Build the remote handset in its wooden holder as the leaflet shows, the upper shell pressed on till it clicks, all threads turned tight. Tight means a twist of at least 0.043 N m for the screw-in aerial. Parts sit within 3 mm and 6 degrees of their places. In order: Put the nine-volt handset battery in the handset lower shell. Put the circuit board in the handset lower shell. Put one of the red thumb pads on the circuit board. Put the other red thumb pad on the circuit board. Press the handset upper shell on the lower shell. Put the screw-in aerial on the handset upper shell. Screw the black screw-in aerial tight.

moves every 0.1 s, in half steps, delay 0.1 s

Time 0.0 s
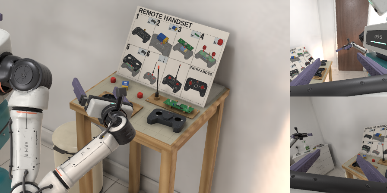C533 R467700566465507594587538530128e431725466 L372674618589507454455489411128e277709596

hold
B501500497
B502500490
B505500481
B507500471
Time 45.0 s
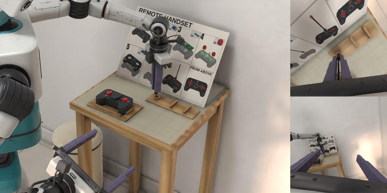C533 R486700487558507581573538444128e383725461 L517748638500600501544501410012e444666649

L403466480499498502500
L399478479
L402486478
L415500480e448488535
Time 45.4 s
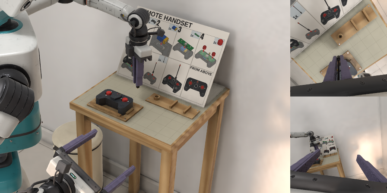C533 R486700487558507581573538444128e383725461 L498740634501600501545501411012e429659664

L433514485e463496524
L461524491e483506511
L486524496
L498516499
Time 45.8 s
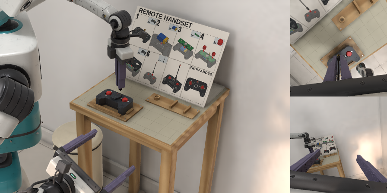C533 R486700487558507581573538444128e383725461 L483742631500600501545501411012e421658669

hold
hold
hold
L502502501498500499500
L502504504
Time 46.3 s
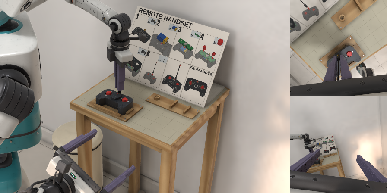C533 R486700487558507581573538444128e383725461 L483744631500600501545501411012e421659669

L501506503
L500506500
L501506498
L500506500
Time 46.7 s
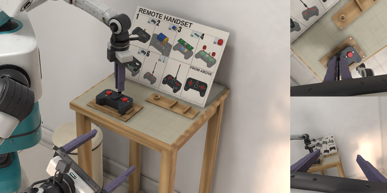C533 R486700487558507581573538444128e383725461 L484745631500600500545500411012e421660669

L500506500
L500506500
hold
hold
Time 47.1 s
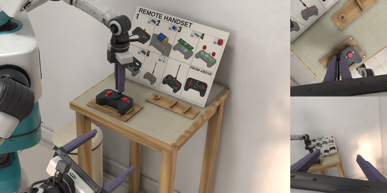C533 R486700487558507581573538444128e383725461 L484746631500600500545500411012e421660669

L500504500500546500500
L500504500500592500500
L500504500500608500500
L500504500500610500500e500496500
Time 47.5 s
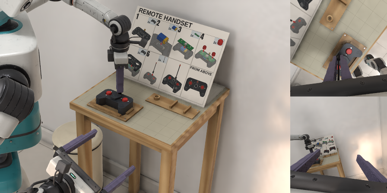C533 R486700487558507581573538444128e383725461 L484746631500600500503500400012e421660669

L500504500500612500500
L500504500500612500500
L500504500500612500500
L500504500500612500500
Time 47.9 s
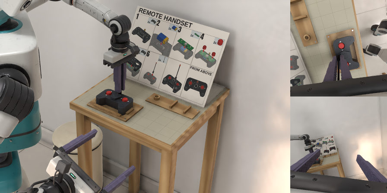C533 R486700487558507581573538444128e383725461 L484746631500600500428500430012e421660669

L500502500501610498500
L500502500501610498500e500500500
L501502498500612500500
L500502500502610501500
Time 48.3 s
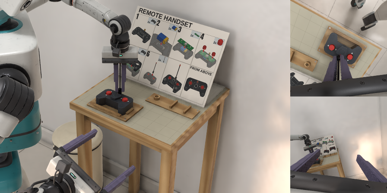C533 R486700487558507581573538444128e383725461 L484746631500600499400500506012e421661670

L500502500501610498500
L500502500501610498500e500500500
L498502499500610500500
L498502499500610500500
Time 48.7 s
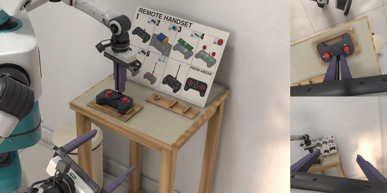C533 R486700487558507581573538444128e383725461 L484746631501600500437501578012e421661670

L500502500503610499500
L500502500503602499510e501494498
L500502500500564500500
L500502500500524500500
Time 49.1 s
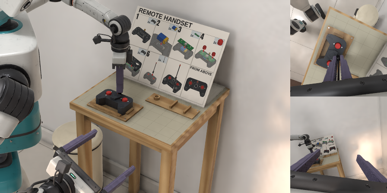C533 R486701487558507581573538444128e383725461 L484746631501600500508500600012e421661669

hold
L500500500500492500500
L500498500500450500500
L500496500500406500500
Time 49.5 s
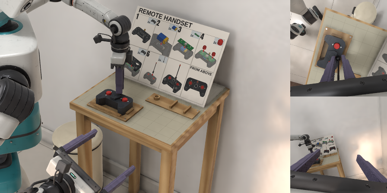C533 R486700487558507581573538444128e383726460 L484747631500600499506501600022e421661669

L500496500500386500500
L500498500500384500500
L500500500500384500500e500492500
L500500500498384499500
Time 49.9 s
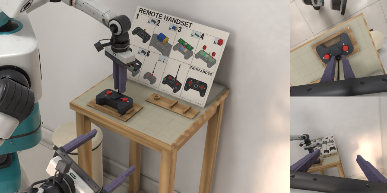C533 R486700487558507581573538444128e383726460 L483746631500600500430500571022e421661670

L502500501498382499500
L500502500497382501500
L500500500499384502500
L500500500500384500500e500496500
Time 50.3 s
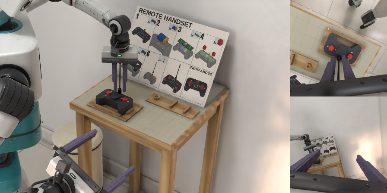C533 R486700487558507581573538444128e383725461 L484746631500600500400500491022e421661670

L500500500500384500500
L500498500498384499500
L500500500498382499500e501492498
L500500500500382500500
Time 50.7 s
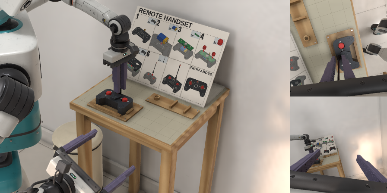C533 R486700487558507581573538444128e383725461 L484746631501600500443500418022e421661670

L501498498499384502500
L500500500497384501500
L499502502500384500500
L500500500500384500500
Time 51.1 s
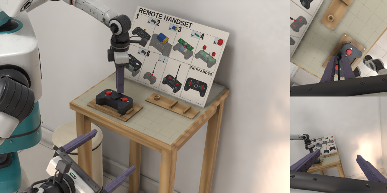C533 R486700487558507581573538444128e383725461 L484746631500600499527499404022e421660669

L501500498500384500500e500496500
L500500500500390500478
L500500500500432500500
L500500500500476500500
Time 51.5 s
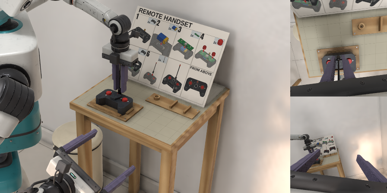C533 R486700487558507581573538444128e383725461 L484746631501600500589499454022e421660669

L500500500
hold
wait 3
L500500500500548500500
L500500500500598500500e500500500
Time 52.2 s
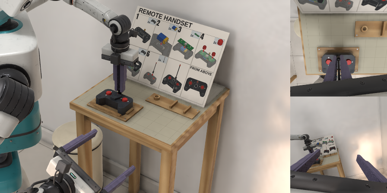C533 R486700487558507581573538444128e383725461 L484746631501600500590499457011e421660669

L500500500500616500500
L500500500500616500500
L500500500500616500500e500500500
L500500500503616499500
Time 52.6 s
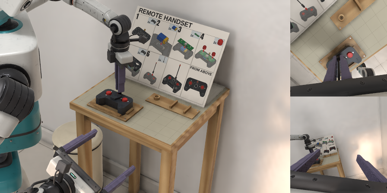C533 R486700487558507581573538444128e383725461 L484746631500600499533499406011e421660669

L500500500503616499500
L500500500500618500500
L499500502500618500500e496498502
L499500502500616500500
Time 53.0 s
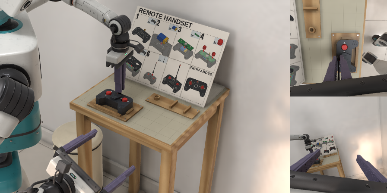C533 R486700487558507581573538444128e383725461 L484746631500600500448500415011e421661669

L500500500500616500500
L500500500501616498500
L500500500501616498500e500500500
L502502501501618498500
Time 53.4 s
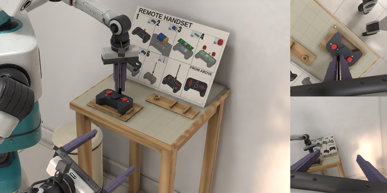C533 R486700487558507581573538444128e383725461 L483746631500600499401500485011e421661670

L503502499501618498500
L503500499501616498500e500500500
L502500501501616498500
L500500500501618498500
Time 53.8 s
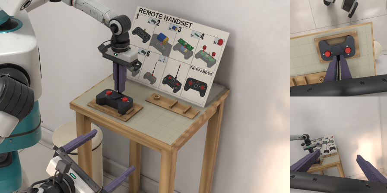C533 R486700487558507581573538444128e383725461 L484746631500600499426500567011e421661669

L500500500501618498500e500500500
L500500500501608498511
L500500500500568500500
hold
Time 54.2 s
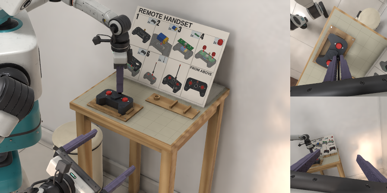C533 R486700487558507581573538444128e383724461 L484746631501600500502500600011e421661670

hold
L500500500500492500500
L500500500500452500500
L500500500500406500500e501492498
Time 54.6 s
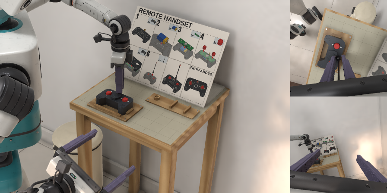C533 R486700487558507581573538444128e383724461 L484746631500600499511500599022e421662670

L500500500500386500500
L501500498500384500500
L500500500500384500500
L500500500498384499500
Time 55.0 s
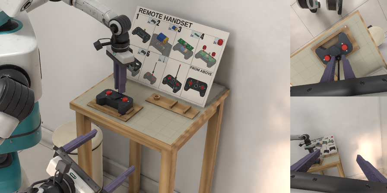C533 R486700487558507581573538444128e383725461 L484746631500600500438500578022e421661669

L500500500498382499500e496496502
L500500500497382501500
L500500500499384502500
L500500500499384502500
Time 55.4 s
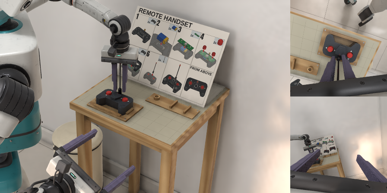C533 R486700487558507581573538444128e383725461 L484746631501600500400501502022e421661669

L500500500500384500500e500496500
L500500500500382500500
L500500500500384500500
L500500500500384500500e501494498
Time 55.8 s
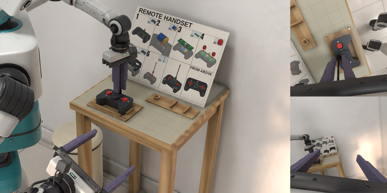C533 R486700487558507581573538444128e383725461 L484746631500600500435500424022e421660669

L500500500498382499500
L500500500498382499500
L499500502500384500500
L500500500499384502500
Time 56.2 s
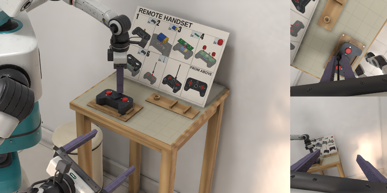C533 R486700487558507581573538444128e383725461 L484746631501600499517499401022e421660669

L501500498499384502500e504496498
L500500500500392500478
L500500500500432500500
L498502499500476500500
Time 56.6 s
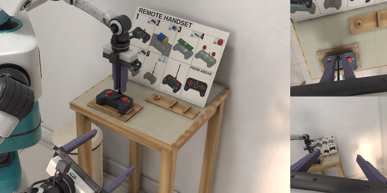C533 R486700487558507581573538444128e383725461 L484746631500600500585499448022e421660669

L500500500500496500500
hold
hold
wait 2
L500500500500550500500
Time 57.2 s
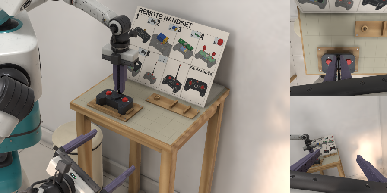C533 R486700487558507581573538444128e383725461 L484746631500600500591499458011e421660669

L500500500500598500500
L500500500501614498500e501494498
L500500500501616498500
L500500500501618498500
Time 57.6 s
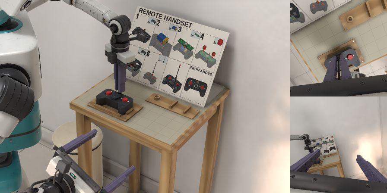C533 R486700487558507581573538444128e383725461 L484746631500600499553499415011e421660669

L500500500500618500500
L500500500502616501500
L501500498501616498500
L500500500501616498500e500498500
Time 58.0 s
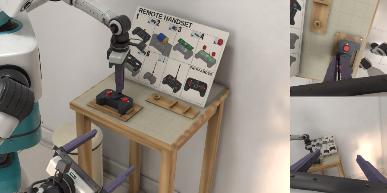C533 R486700487558507581573538444128e383725460 L484746631500600500468500405011e421661669

L501500498500616500500
L501500498500618500500
L501500498500618500500
L500500500501616498500e500500500
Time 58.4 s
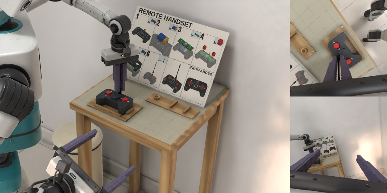C533 R486700487558507581573538444128e383725461 L483746631500600500407500464011e421661669

L500500500501616498500
L500502500500616500500
L500502500500618500500
L500500500501618498500e500498500
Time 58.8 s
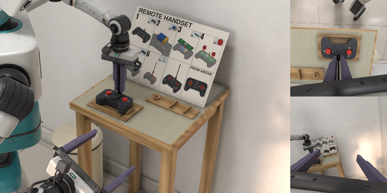C533 R486700487558507581573538444128e383725461 L484746631500600500413500549011e421661669

L500500500501616498500
L502500501501616498500
L500500500500608500511
L500500500500568500500
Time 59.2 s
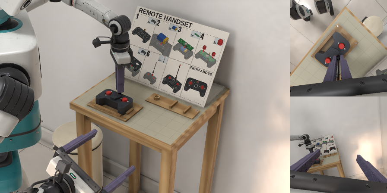C533 R486700487558507581573538444128e383725461 L484746631500600500482500598011e421662670

L500500500500524500500
hold
hold
hold
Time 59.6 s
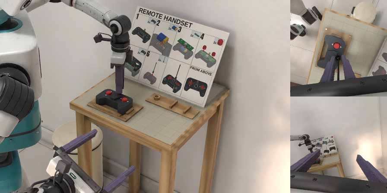C533 R486700487558507581573538444128e383725461 L484746631500600499513500599022e421662670

L500500500500492500500
L500500500500452500500e501490498
L500500500500408500500
L500498500500388500500
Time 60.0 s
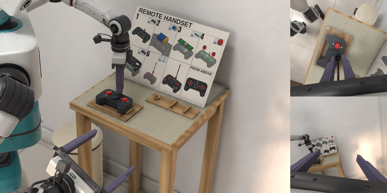C533 R486700487558507581573538444128e383725461 L484746631500600500497500600022e421661669

L500498500500384500500
L500502500500382500500
L500500500498382499500
L500500500498384499500e500496500
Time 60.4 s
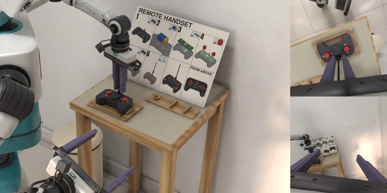C533 R486700487558507581573538444128e383725460 L484746631500600500422500563022e421661669

L500500500497384501500
L500500500499384502500
L500500500500382500500
L500500500500382500500e501492498
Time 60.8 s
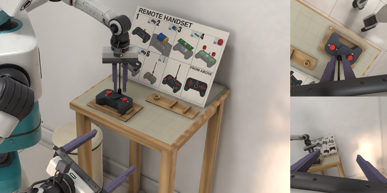C533 R486700487558507581573538444128e383725461 L483746631500600500402500480022e421661669

L500500500498384499500
L502500501498384499500
L500500500499384502500
L500500500499384502500
